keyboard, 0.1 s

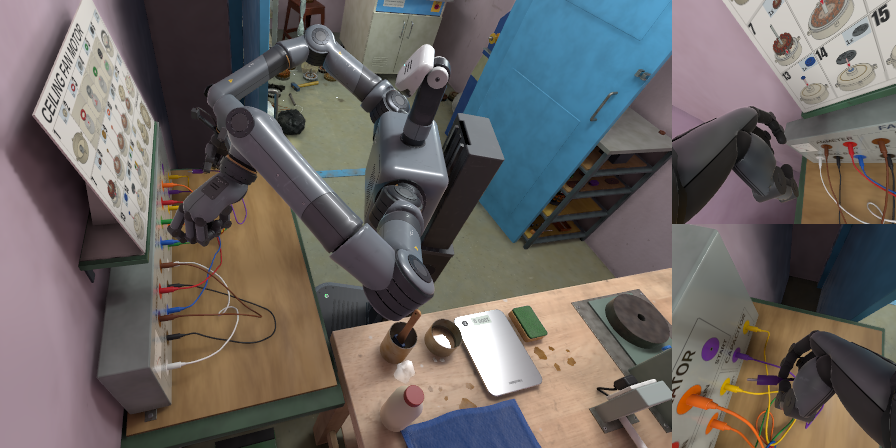R -276 793 863, -29 75 -60, -11 59 80, 0, tips 17 36 108, 24 52 109, 6 44 67, -13 42 60. L -160 568 443, -4 99 -15, 66 13 74, 18, tips 18 -22 107, 26 -70 109, 6 -44 75, -13 -40 67. Base. Camera 951, 12 74 66, 99 -16 0

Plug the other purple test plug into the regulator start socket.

R> a11 f1 k1 e3 middle 0 0 1
